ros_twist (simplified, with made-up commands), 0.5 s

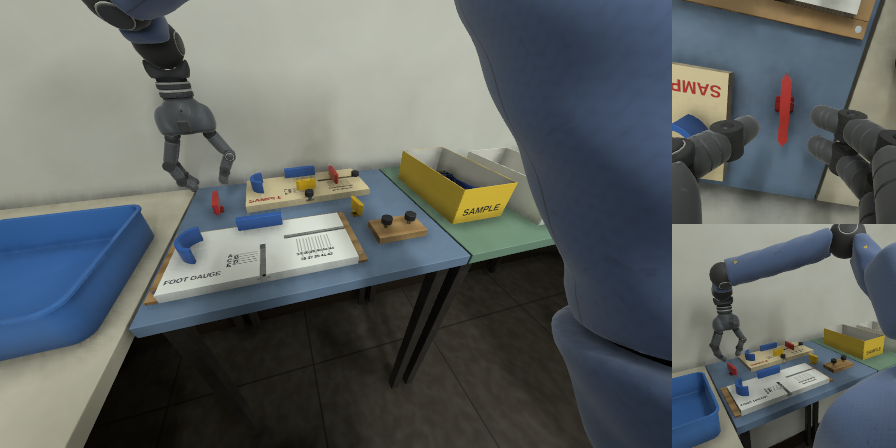R 694 250 97, -1 0 -100, -28 96 0, 45, tips 0 -34 177, 15 33 178, -15 33 178. Base. Camera 142 -10 335, 80 -9 -59, -11 -99 0

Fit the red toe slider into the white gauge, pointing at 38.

twist: {linear: {x: 0.000, y: 0.000, z: -0.024}, angular: {x: 0.00, y: 0.00, z: 0.00}}
gripper: {position: 0.045}
thumb: {thumb_x: 0.000, thumb_y: 0.000, thumb_z: 0.000}
index: {index_x: 0.000, index_y: 0.000, index_z: 0.000}
middle: {middle_x: 0.000, middle_y: 0.000, middle_z: 0.000}
cmd_vel: {linear: {x: 0.000, y: 0.000}, angular: {z: 0.000}}
